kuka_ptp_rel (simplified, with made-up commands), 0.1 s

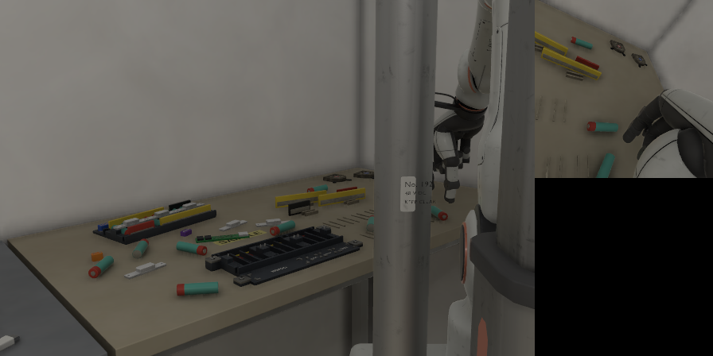R joints 12 4 112 16 36 -48, 630 -51 867, 0 0 -100, 99 16 0, 56, tips 22 14 177, 21 120 178, 9 62 106, -14 57 94, -31 55 85. Torso joints 334. Base. Camera -549 246 1149, 98 7 -21, 7 -100 -3

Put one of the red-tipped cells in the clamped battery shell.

PTP_REL {A1 -0.03, A2 0.28, A3 0.16, A4 0.44, A5 -0.47, A6 -0.22}
